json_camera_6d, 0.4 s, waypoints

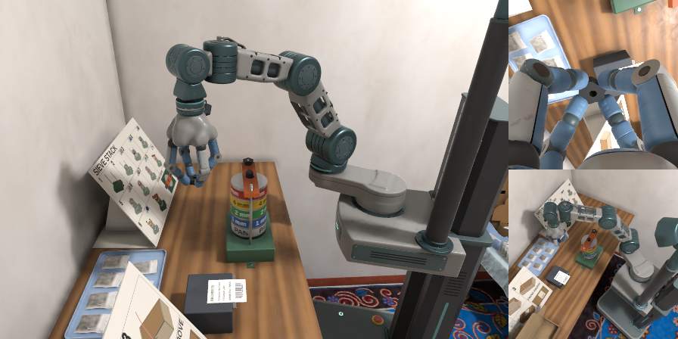R -140 17 843, -2 88 47, 53 41 -74, 24, tips 0 -21 156, 20 0 156, 0 22 157, -22 0 156. Base. Camera 1529, 2 -88 -47
{"arm": {"position": [-0.140, 0.017, 0.843], "rotation": [0.851, -0.230, 0.473, 0.525, 0.413, -0.744], "gripper": 0.024, "thumb": [0.000, -0.021, 0.156], "index": [0.020, 0.000, 0.156], "middle": [0.000, 0.022, 0.157], "ring": [-0.022, 0.000, 0.156]}, "base": [0.000, 0.000, 0.000]}

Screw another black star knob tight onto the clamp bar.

{"arm": {"position": [-0.082, -0.041, 0.847], "rotation": [0.193, -0.458, 0.868, 0.981, 0.104, -0.163], "gripper": 0.009, "thumb": [0.000, 0.001, 0.143], "index": [-0.013, 0.000, 0.134], "middle": [-0.001, -0.014, 0.132], "ring": [0.013, 0.000, 0.134]}, "base": [0.000, 0.000, 0.000]}
